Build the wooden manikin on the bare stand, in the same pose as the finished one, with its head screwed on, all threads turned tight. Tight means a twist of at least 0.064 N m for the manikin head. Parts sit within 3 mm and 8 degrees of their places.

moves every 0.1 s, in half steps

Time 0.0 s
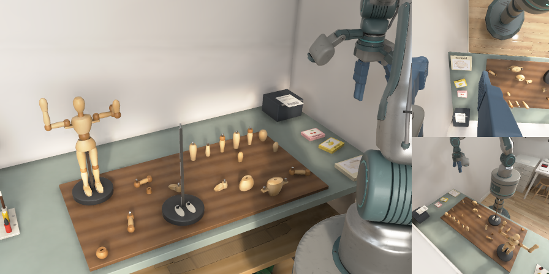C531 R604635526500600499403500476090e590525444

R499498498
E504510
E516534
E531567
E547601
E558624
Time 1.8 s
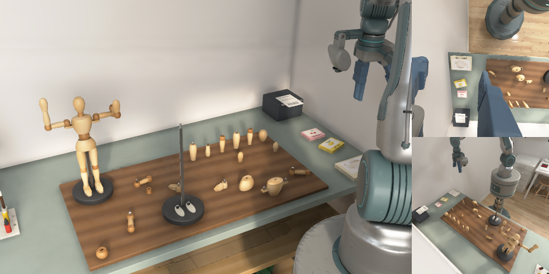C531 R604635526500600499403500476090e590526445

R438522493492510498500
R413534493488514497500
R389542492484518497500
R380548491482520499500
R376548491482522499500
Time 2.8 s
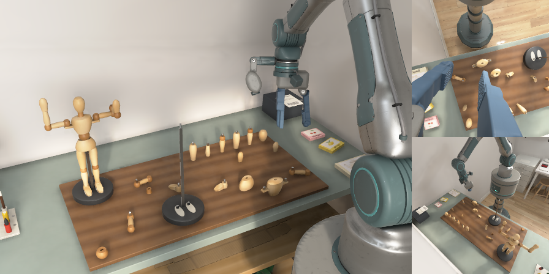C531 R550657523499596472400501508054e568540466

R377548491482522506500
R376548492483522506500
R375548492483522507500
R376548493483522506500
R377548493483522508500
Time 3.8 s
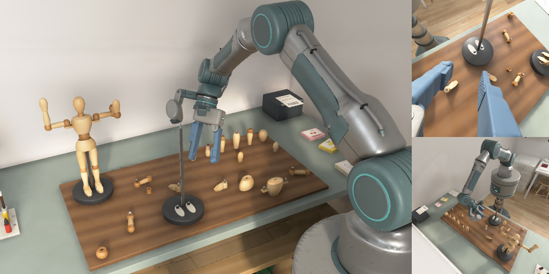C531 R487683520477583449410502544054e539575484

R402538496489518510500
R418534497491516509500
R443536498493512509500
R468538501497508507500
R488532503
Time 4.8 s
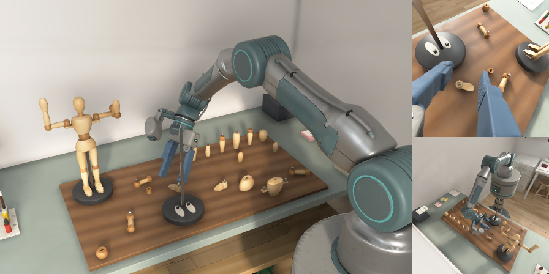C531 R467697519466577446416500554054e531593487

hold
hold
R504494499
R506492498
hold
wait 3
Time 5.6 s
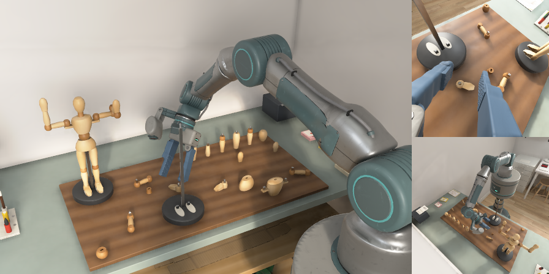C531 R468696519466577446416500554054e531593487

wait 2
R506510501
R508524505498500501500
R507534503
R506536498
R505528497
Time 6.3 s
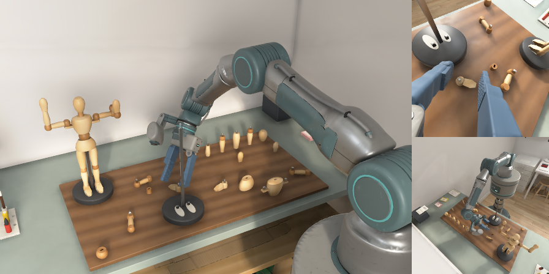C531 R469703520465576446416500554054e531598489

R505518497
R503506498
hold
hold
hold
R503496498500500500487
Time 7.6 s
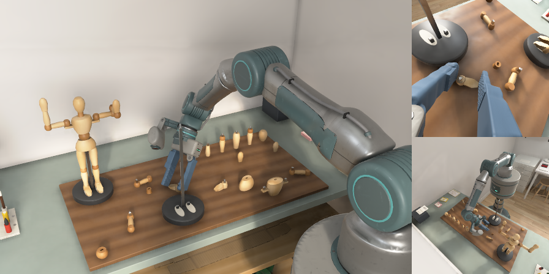C531 R469705520465576446416500554044e531600489

R502468499
R503470498
R503478498
hold
hold
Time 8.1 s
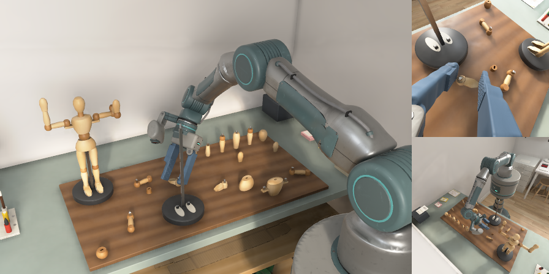C531 R469700520466577446416501554044e532596488

hold
hold
R509496499500490500500
R520494501500478500500
R535494504500460500500
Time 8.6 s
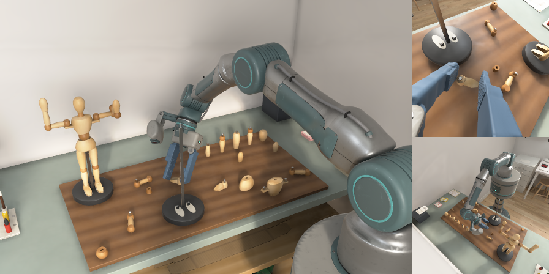C531 R471700520471577442411501545044e531598489

R551494506500444500500
R561492509500432500500
R564492510500426500500
R567492509500424500500
R567492510500424500500
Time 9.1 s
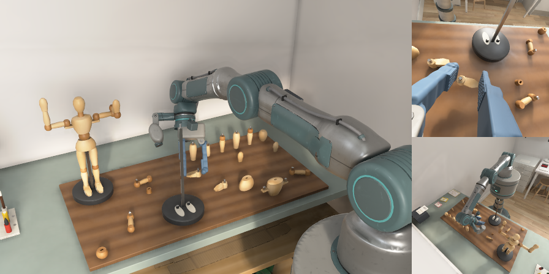C531 R486699524509577436401500486044e529615490

R567492511500424498500
R569494512500424498500
R567494513501424498500
R566494515500424500500
R565496518500422500500
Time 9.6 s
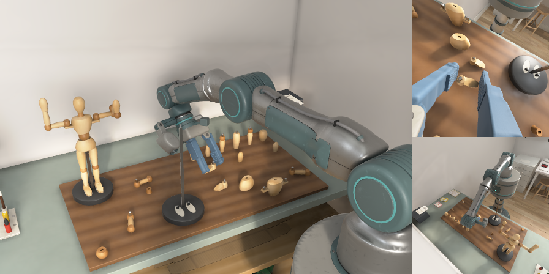C531 R502698529546576454430500429044e524615487

R565498520501424499500
R559502520502426499500
R554508520503432501500
R544514517501440502500
R536518513500452500500
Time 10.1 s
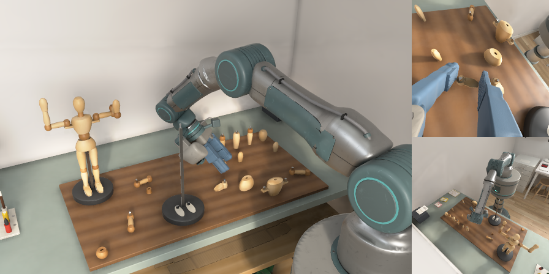C531 R515700534563576487481500402044e522596482

R525522508500466500500
R517522505500478500500
R510518503500488502500
R506514500
R504508498
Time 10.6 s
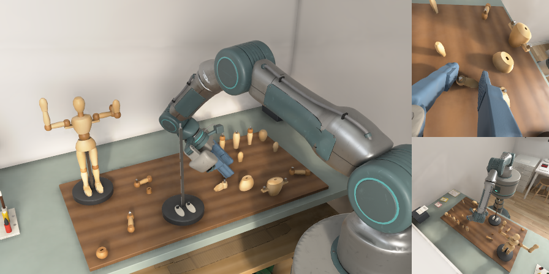C531 R518705536565576496495500400045e521594481

R502502498502500500500
hold
R502500498500500500500
R502500498500500500510
R502500498500500500507
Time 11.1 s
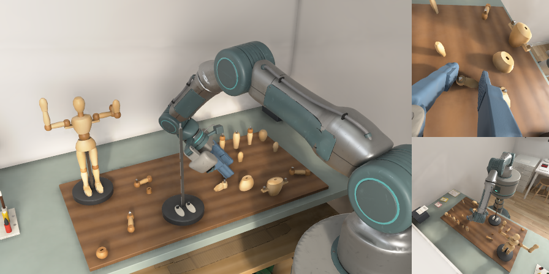C531 R518705536565576497495500400045e521595481

hold
hold
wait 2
R502486496
R502472494500500504500
R500458496501500516500
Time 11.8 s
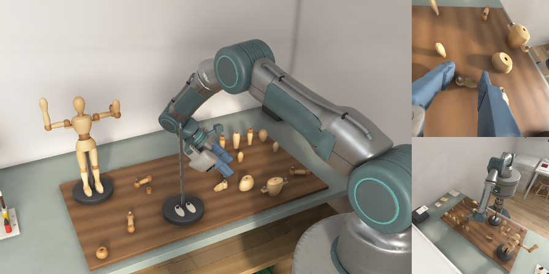C531 R518703535564576497495500400052e521592480

R498456498502500530500
R494464500502502550500
R488476499503500566503
R486480499504500576500
R484480499504500578500
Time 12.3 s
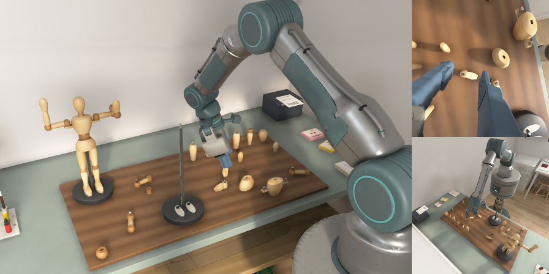C531 R516697535525597499496500400054e536568478

R486480501503502572500
R488482503503502566500
R490484503503502560500
R492484502503500558500
R492486500503500556500
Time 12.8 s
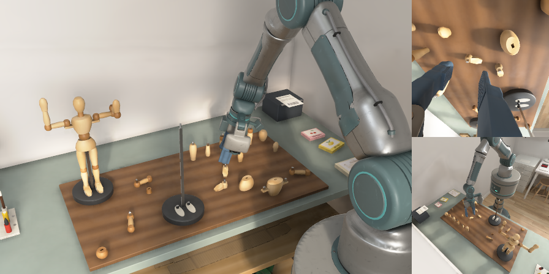C531 R512693535470595501495499400055e553557479

R492498500503500550500
R492512498502500542500
R496520500501500526500
R498518500503502512500
R498510498
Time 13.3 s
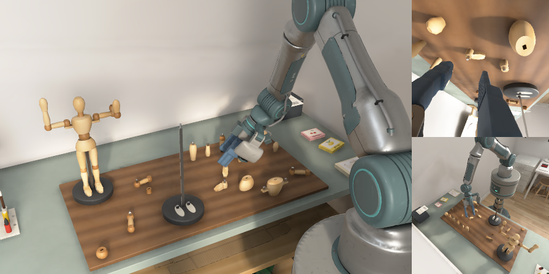C531 R511695535443582503495500400055e561562485

R500504496500500502500
hold
hold
hold
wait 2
R498498496
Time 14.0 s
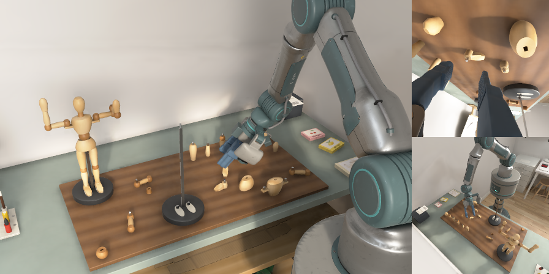C531 R510696535443582503495500400055e561562485

hold
hold
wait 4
R500512498
R498526498500498500500
R498538498
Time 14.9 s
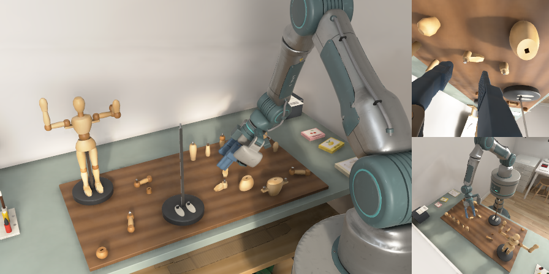C531 R510699535443582502495500400055e560565487

R498538500
R500530498
R502518500
R502506500
hold
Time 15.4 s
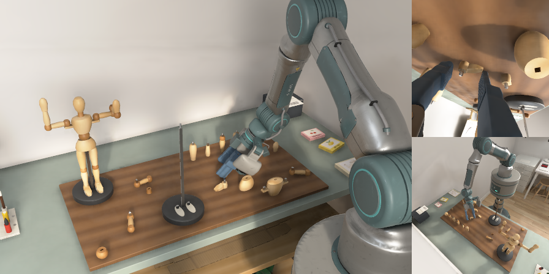C531 R510706535443582502496500400055e559570490

hold
R500498496500500500486
hold
hold
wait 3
R502490498
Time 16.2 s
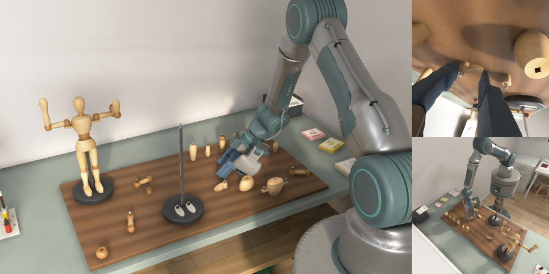C531 R510706535443582502496500400044e559570490

R502480498
R500466500
R500454500
R500456498
R500466498
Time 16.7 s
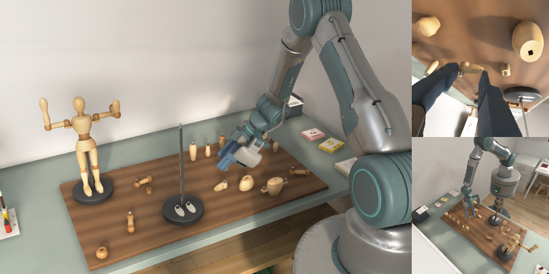C531 R510698535443582502496500400044e560564486

R500482498
hold
hold
hold
R495494484500496500500
R488490465500490500500
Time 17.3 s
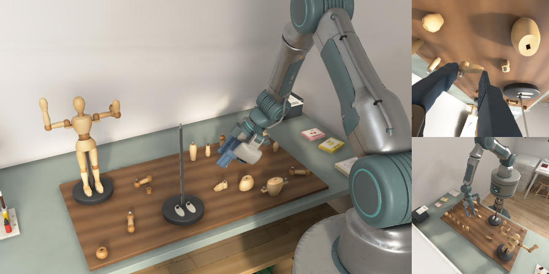C531 R509696535443582502497500400044e560562485

R475484433502482500500
R462480409500476500500
R454476387500468500500
R449478377498464500500
R449482373498464500500
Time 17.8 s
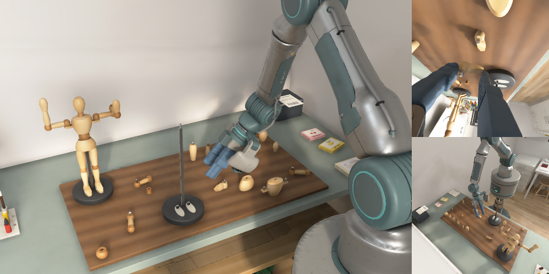C531 R500692512444582490519501402044e553555477

R449488381498466500500
R454498396500470500500
R460508414499474502500
R470518436497480501500
R480522455497484501500
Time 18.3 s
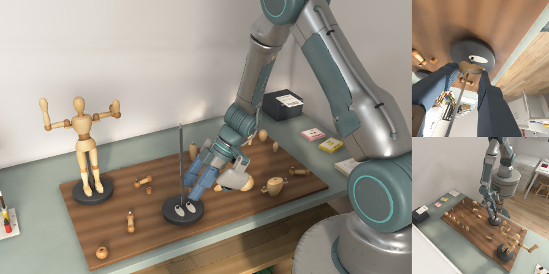C531 R489693487449582476542500409044e542553470

R489522475
R498518490
R504510497
hold
hold
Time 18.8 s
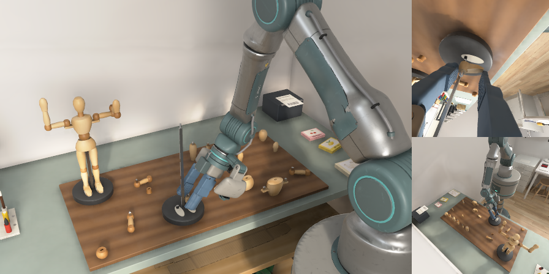C531 R487697484449582474546500411044e539556471

hold
R501498498
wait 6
R504496500
hold
hold
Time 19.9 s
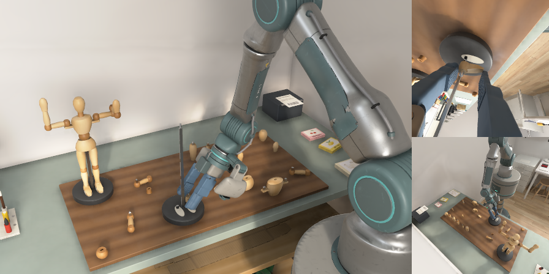C531 R487697484449582474546500411044e540556471

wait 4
R501502503
R500506504
R502508505
R502506501
R503504499
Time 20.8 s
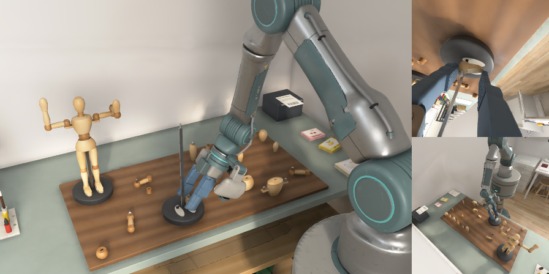C531 R487698485449582473546500411044e539558473

R501502498
R503500499
hold
hold
hold
R501498498
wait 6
R503502499
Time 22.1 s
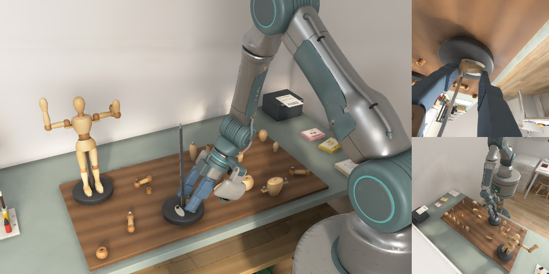C531 R487699485449582474546500411044e539558473

R503506499502498501500
R503508499
R503506499
hold
hold
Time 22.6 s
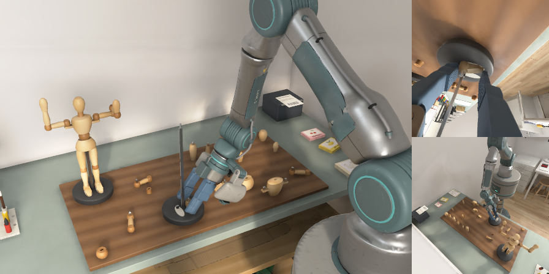C531 R487701485449582474546500411044e538560474

hold
R503498499500500500510
R503498499500500500507
hold
hold
R501498498
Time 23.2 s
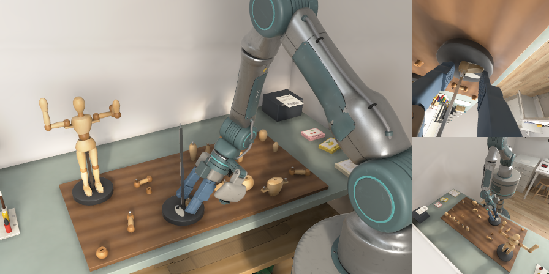C531 R487701485449582474546500411051e538560474

hold
hold
hold
hold
R505486498
R511474501
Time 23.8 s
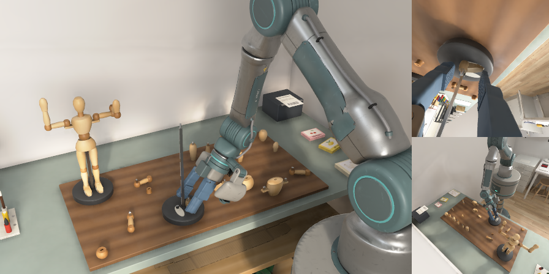C531 R488700485449582474546500411051e539559474

R518462509500502500500
R523460521
R534470544500504500500
R544482569500506500477
R555490592500510500500
